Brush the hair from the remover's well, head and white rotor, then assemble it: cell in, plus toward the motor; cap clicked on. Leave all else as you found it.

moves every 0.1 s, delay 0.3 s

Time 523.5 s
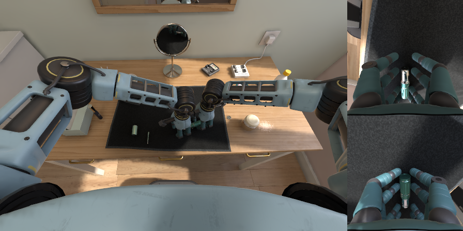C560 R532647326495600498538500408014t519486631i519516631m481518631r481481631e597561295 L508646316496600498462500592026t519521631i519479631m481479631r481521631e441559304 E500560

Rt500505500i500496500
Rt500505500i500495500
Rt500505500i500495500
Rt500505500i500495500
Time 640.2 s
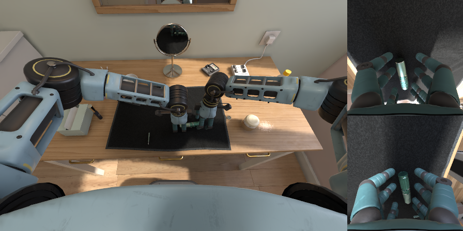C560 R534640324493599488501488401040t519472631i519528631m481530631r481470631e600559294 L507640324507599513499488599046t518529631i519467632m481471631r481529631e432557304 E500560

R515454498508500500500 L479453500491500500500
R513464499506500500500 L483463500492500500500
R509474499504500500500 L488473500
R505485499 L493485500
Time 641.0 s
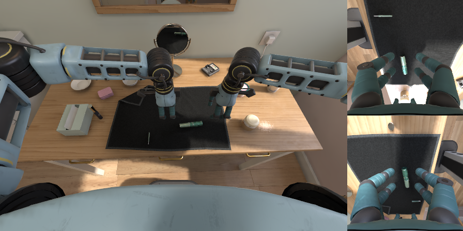C560 R543616324493600500501500400041t519472631i519529631m481529631r481471631e611549285 L496616324508600501499499600042t518529631i519471631m481471631r481529631e420547302 E500560

hold
hold
hold
hold
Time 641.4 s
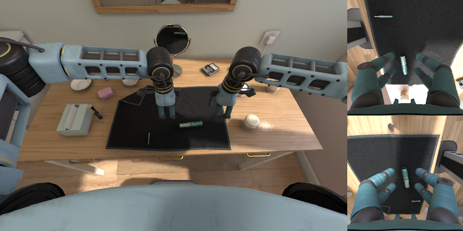C560 R543616324493600500501500400041t519472631i519529631m481529631r481471631e611549285 L496616324508600501499499600042t518529631i519471631m481471631r481529631e420547302 E500560

hold
hold
hold
hold
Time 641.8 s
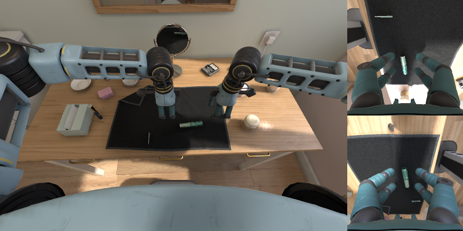C560 R543616324493600500501500400041t519472631i519529631m481529631r481471631e611549285 L496616324508600501499499600042t518529631i519471631m481471631r481529631e420547302 E500560

done
